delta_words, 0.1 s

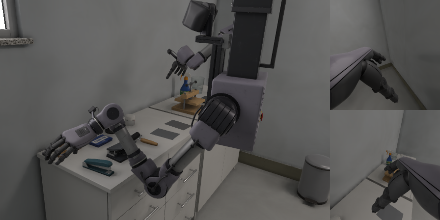R 54 324 1581, -45 84 30, 37 -14 92, 96, tips 15 -12 123, 26 105 124, 5 106 125, -16 106 122, -40 102 103. L -338 473 844, -52 85 5, 55 28 79, 96, tips 15 12 123, 26 -105 124, 5 -106 125, -16 -106 122, -40 -102 103. Base. Camera 651, 2 33 94, 100 -5 0

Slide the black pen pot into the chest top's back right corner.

R away 1 tipaway 0 L away 1 tipaway 0 B457478562
